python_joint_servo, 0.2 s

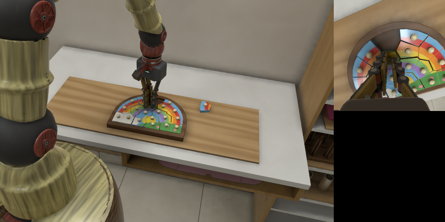R joints 2 16 39 94 0 30 4, 550 -17 52, 0 0 -100, -10 -99 0, 9. Torso joints 249. Base. Camera -235 -397 792, 69 28 -67, 42 -91 5
arm.servo_j([0.035, 0.282, 0.689, 1.638, 0.000, 0.530, 0.065])
arm.gripper.move(0.009)
torso.move(0.249)
base.move(0.000, 0.000, 0.000)

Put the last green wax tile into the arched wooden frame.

arm.servo_j([0.034, 0.284, 0.688, 1.636, -0.002, 0.532, 0.068])
arm.gripper.move(0.024)
